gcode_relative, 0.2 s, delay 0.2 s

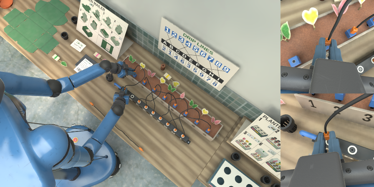R 551 -71 86, 70 40 -59, 50 -87 1, 11. L 670 -42 133, 57 -43 -70, -59 -80 1, 11. Base. Camera 184 -508 1510, 27 23 -94, 64 -77 0

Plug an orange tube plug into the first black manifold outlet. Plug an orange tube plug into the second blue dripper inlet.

T1 G91 G1 X0.5 Y0.1 Z-5.9 A0.0 B0.0 C0.0 S0.0
T2 G91 G1 X0.0 Y0.1 Z-6.6 A-0.1 B0.1 C-0.2 S0.0
